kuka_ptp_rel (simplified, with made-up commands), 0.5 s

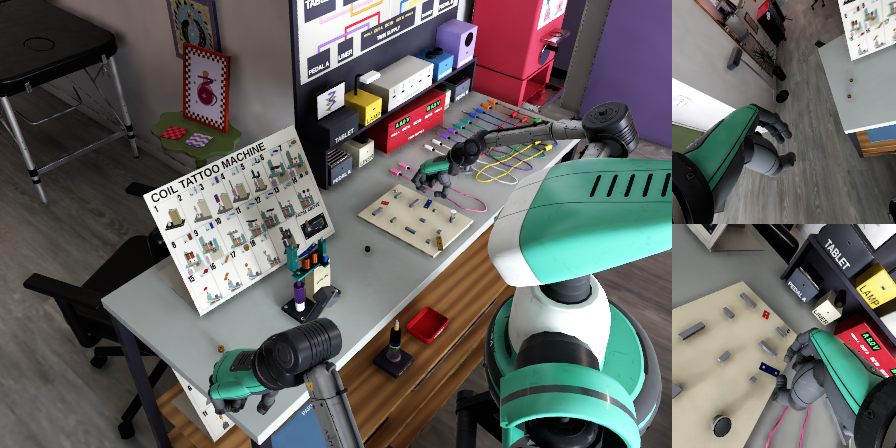R joints 61 127 -87 106 110 -24 -9, 269 -636 933, 0 0 -100, 94 -33 0, 12, tips 17 27 106, 18 64 107, 6 43 73, -10 40 65, -22 39 59. L joints 84 62 -41 113 78 -98 32, 470 254 1197, 0 0 -100, -98 18 0, 21, tips 15 -29 124, 24 -65 125, 6 -65 126, -10 -40 66, -21 -40 59. Torso joints 274. Base. Camera 246 713 1950, 16 -75 -65, -98 -21 0

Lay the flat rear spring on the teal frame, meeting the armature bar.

R: PTP_REL {A1 0.10, A2 -2.05, A3 -3.12, A4 -1.22, A5 -0.51, A6 3.00, A7 -0.47}
R: GRIP(11.3)
R: SET_thumb({thumb_x 1.1, thumb_y 0.1, thumb_z 0.0})
R: SET_index({index_x 0.2, index_y 2.0, index_z 0.2})
R: SET_middle({middle_x 0.0, middle_y 0.0, middle_z 1.1})
L: PTP_REL {A1 -0.02, A2 0.01, A3 0.00, A4 -0.05, A5 0.00, A6 0.03, A7 -0.04}
L: GRIP(21.6)
